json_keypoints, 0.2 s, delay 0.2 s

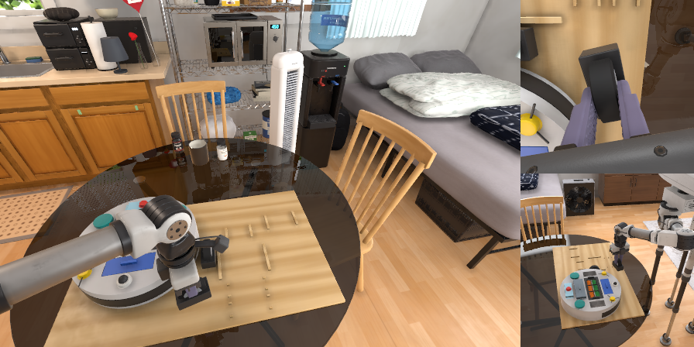R 566 10 119, 0 -1 -100, -100 -4 0, 21. Base. Camera 250 -32 655, 73 -30 -61, -37 -93 0
{"arm": {"points": [566.7, 10.9, 238.9, 586.9, 11.1, 118.8, 545.7, 9.4, 118.9]}, "base": [0.0, 0.0, 0.000]}

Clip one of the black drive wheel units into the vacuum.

{"arm": {"points": [610.1, 13.3, 265.2, 620.0, 15.7, 145.2, 601.2, 8.7, 145.2]}}
